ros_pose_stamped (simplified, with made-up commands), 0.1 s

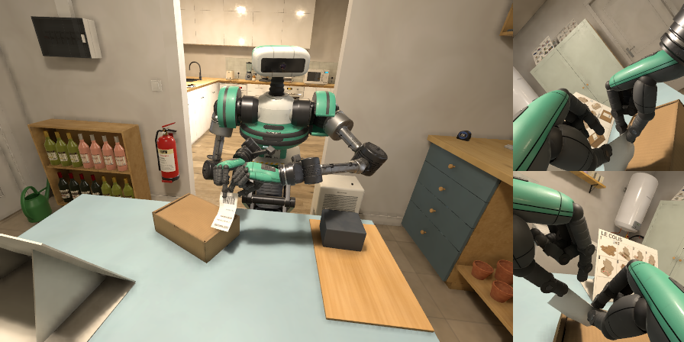R 500 -129 960, 64 -6 -76, 62 -56 56, 0, tips 15 40 124, 17 50 125, 6 44 63, -10 41 57, -22 41 52. L 522 -88 993, 3 -64 -76, -4 76 -64, 5, tips 15 -32 124, 15 -61 125, 7 -43 74, -10 -40 66, -22 -39 60. Base. Camera 1120 15 1341, -90 -7 -43, -10 99 4
right_pose: {position: {x: 0.5003, y: -0.1288, z: 0.9602}, orientation: {x: 0.833, y: 0.433, z: 0.289, w: 0.185}}
right_gripper: {position: 0.0000}
right_thumb: {thumb_x: 0.0148, thumb_y: 0.0399, thumb_z: 0.1239}
right_index: {index_x: 0.0171, index_y: 0.0501, index_z: 0.1253}
right_middle: {middle_x: 0.0064, middle_y: 0.0441, middle_z: 0.0633}
right_ring: {ring_x: -0.0097, ring_y: 0.0413, ring_z: 0.0571}
right_little: {little_x: -0.0218, little_y: 0.0412, little_z: 0.0517}
left_pose: {position: {x: 0.5220, y: -0.0883, z: 0.9927}, orientation: {x: -0.022, y: 0.939, z: -0.343, w: 0.009}}
left_gripper: {position: 0.0054}
left_thumb: {thumb_x: 0.0154, thumb_y: -0.0319, thumb_z: 0.1240}
left_index: {index_x: 0.0155, index_y: -0.0613, index_z: 0.1249}
left_middle: {middle_x: 0.0067, middle_y: -0.0433, middle_z: 0.0743}
left_ring: {ring_x: -0.0101, ring_y: -0.0401, ring_z: 0.0660}
left_little: {little_x: -0.0216, little_y: -0.0386, little_z: 0.0598}
base: {forward: 0.0000, left: 0.0000, turn_left: 0.000}

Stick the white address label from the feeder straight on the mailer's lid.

right_thumb: {thumb_x: 0.0167, thumb_y: 0.0527, thumb_z: 0.1192}
right_index: {index_x: 0.0189, index_y: 0.0398, index_z: 0.1208}
right_middle: {middle_x: 0.0064, middle_y: 0.0449, middle_z: 0.0629}
right_ring: {ring_x: -0.0098, ring_y: 0.0420, ring_z: 0.0564}
right_little: {little_x: -0.0214, little_y: 0.0410, little_z: 0.0517}
left_pose: {position: {x: 0.5233, y: -0.0803, z: 0.9963}, orientation: {x: -0.022, y: 0.939, z: -0.343, w: 0.009}}
left_gripper: {position: 0.0058}
left_thumb: {thumb_x: 0.0151, thumb_y: -0.0317, thumb_z: 0.1237}
left_index: {index_x: 0.0153, index_y: -0.0612, index_z: 0.1249}
left_middle: {middle_x: 0.0066, middle_y: -0.0434, middle_z: 0.0744}
left_ring: {ring_x: -0.0102, ring_y: -0.0401, ring_z: 0.0660}
left_little: {little_x: -0.0213, little_y: -0.0386, little_z: 0.0599}
base: {forward: -0.0001, left: -0.0001, turn_left: 0.000}
